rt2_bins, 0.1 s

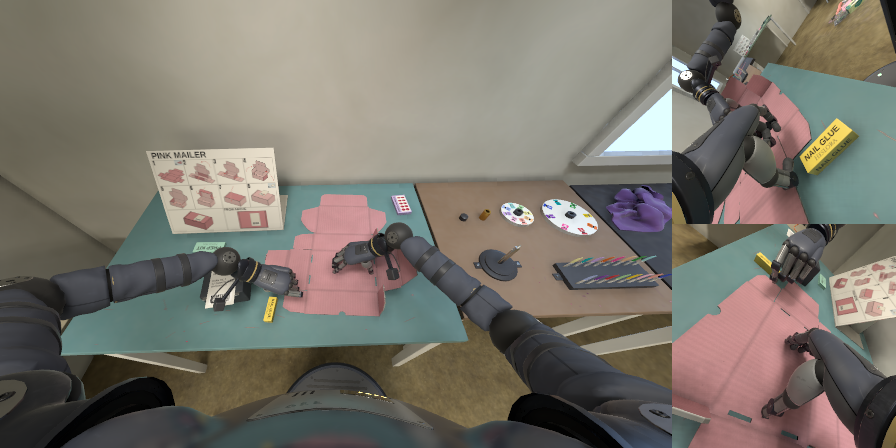R 464 -44 815, 1 3 -100, 3 100 3, 96, tips 15 -13 122, 21 108 123, 5 105 125, -12 107 121, -27 103 103. L 379 156 817, 13 -23 -97, 24 95 -19, 29, tips 16 -17 107, 16 -78 107, 6 -44 74, -10 -40 66, -22 -39 60. Base. Head 2 52. Camera 122 1 1499, 62 2 -79, 3 -100 0

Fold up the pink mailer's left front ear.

0 128 128 128 128 128 128 0 128 128 128 128 128 128 128 129 128 128 128 128 128 128 128 129 128 128 128 128 128 178 128 128 128 128 128 128 128 128 128 128 128 128 128 128 128 128 128 128 128 128
